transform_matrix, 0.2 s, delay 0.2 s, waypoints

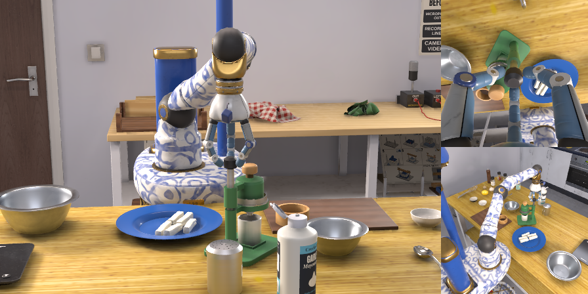R 626 107 235, 0 0 -100, -62 -79 0, 33, tips 0 -25 146, 20 12 146, -22 12 147. Base. Camera 2168 -21 641, -97 7 -24, 7 100 -1
matrix: 0.786 -0.618 0.003 0.626 -0.618 -0.786 -0.002 0.107 0.004 0.000 -1.000 0.235; gripper: 0.033; thumb: 0.000 -0.025 0.146; index: 0.020 0.012 0.146; middle: -0.022 0.012 0.147
base: 0.000 0.000 0.000

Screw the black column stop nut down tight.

matrix: 0.973 0.232 0.004 0.626 0.232 -0.973 0.001 0.108 0.004 0.000 -1.000 0.235; gripper: 0.036; index: 0.022 0.013 0.146; middle: -0.023 0.013 0.146
base: 0.000 0.000 0.001
